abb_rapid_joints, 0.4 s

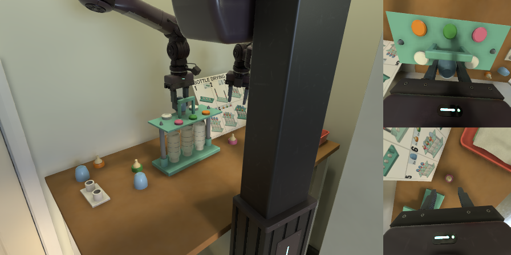R joints -16 -4 13 114 -8 -90 44, 389 -292 210, 13 -3 -99, -76 -64 -9, 53. L joints 78 5 -108 82 -69 -9 0, 418 -28 230, 0 0 -100, -22 97 0, 45. Torso joints 944. Base. Camera -421 394 556, 79 -45 -41, -50 -87 -1
T_ROB_R: MoveAbsJ [-15.9,-4.2,13.5,114.0,-7.7,-89.5,43.8], vmax, fine, tool0;
T_ROB_R: g_MoveTo 53.5;
T_ROB_L: MoveAbsJ [78.4,5.3,-108.4,82.2,-69.2,-8.8,0.1], vmax, fine, tool0;
T_ROB_L: g_MoveTo 45.0;
Set_torso [943.8];
Set_base [0.0,0.0,0.0];

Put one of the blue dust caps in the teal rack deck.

T_ROB_L: MoveAbsJ [77.5,5.0,-109.0,81.3,-68.3,-9.3,-0.5], vmax, fine, tool0;
T_ROB_L: g_MoveTo 35.8;
Set_base [-0.2,0.2,0.0];
